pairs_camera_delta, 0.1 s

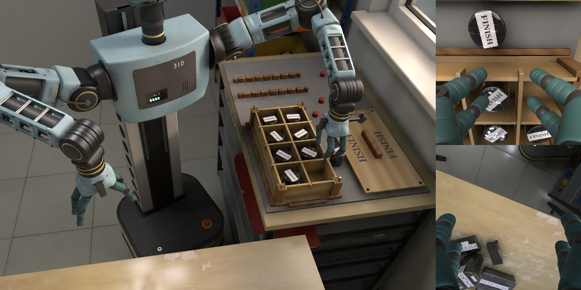R -276 142 926, -2 69 73, 85 -38 38, 112, tips 19 -66 131, 19 66 131, -19 66 131, -19 -66 131. L 342 7 1188, -2 69 72, 16 72 -68, 46, tips 19 31 131, 19 -31 131, -19 -31 131, -19 31 131. Base. Camera 980, 2 -69 -72

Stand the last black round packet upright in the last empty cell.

R: position x=+0 y=+0 z=+0 rotation rx=-0.1 ry=+0.0 rz=+0.1 | L: position x=+46 y=-19 z=+26 rotation rx=+0.4 ry=+0.3 rz=-0.3 grip=-1 thumb thumb_x=+0 thumb_y=+0 thumb_z=+0 index index_x=+0 index_y=+0 index_z=+0 middle middle_x=+0 middle_y=+0 middle_z=+0 ring ring_x=+0 ring_y=-1 ring_z=+0 | base forward=+0 left=+0 turn_left=+0.0
